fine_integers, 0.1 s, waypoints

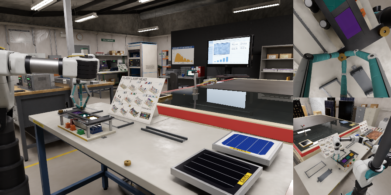R 397 126 99, 0 0 -100, -79 61 0, 17, tips 0 -16 197, 15 5 198, -8 12 197. Base. Camera 355 -1173 374, 34 92 -18, 94 -35 -2
39651,12630,9902,13832,-28175,-22,1748,0,-1569,19703,1491,531,19751,-763,1162,19710,0,0,0

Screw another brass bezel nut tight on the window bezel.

39459,12840,9910,8209,-30303,-44,4298,0,1669,18297,-3158,-1400,17251,2300,-2285,17476,3,10,1
